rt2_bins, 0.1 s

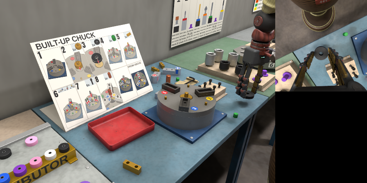R 396 -54 61, 0 1 -100, 19 98 1, 55. Camera -93 780 507, 75 -47 -47, -53 -85 1

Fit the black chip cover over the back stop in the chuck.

0 131 141 142 128 128 126 161
